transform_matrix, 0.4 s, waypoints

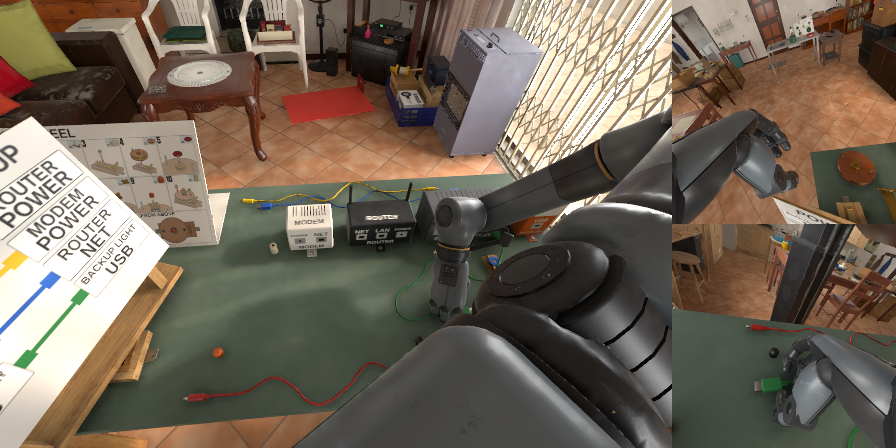R 177 -403 2, -23 -16 -96, -48 88 -3, 12, tips 16 26 108, 26 66 109, 6 43 75, -13 41 67. L 458 403 497, 26 -13 -96, -18 -98 9, 30, tips 17 -23 123, 26 -70 124, 6 -70 124, -15 -70 121. Base. Head -35 50. Camera 113 -43 613, 53 -37 -77, -57 -82 0
right matrix: -0.848 -0.477 -0.232 0.177 -0.449 0.878 -0.163 -0.403 0.281 -0.034 -0.959 0.002; gripper: 0.012; thumb: 0.016 0.026 0.108; index: 0.026 0.066 0.109; middle: 0.006 0.043 0.075; ring: -0.013 0.041 0.067
left matrix: 0.948 -0.181 0.263 0.458 -0.149 -0.980 -0.134 0.403 0.282 0.087 -0.955 0.497; gripper: 0.030; thumb: 0.017 -0.023 0.123; index: 0.026 -0.070 0.124; middle: 0.006 -0.070 0.124; ring: -0.015 -0.070 0.121
base: 0.000 0.000 0.000
head: -0.611 0.874

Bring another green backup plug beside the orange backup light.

right matrix: -0.842 -0.485 -0.234 0.177 -0.460 0.874 -0.158 -0.403 0.281 -0.025 -0.959 -0.002; thumb: 0.017 0.026 0.108; index: 0.025 0.066 0.109
left matrix: 0.947 -0.194 0.256 0.460 -0.162 -0.977 -0.140 0.401 0.277 0.091 -0.957 0.498; gripper: 0.031; middle: 0.006 -0.069 0.125
head: -0.608 0.872
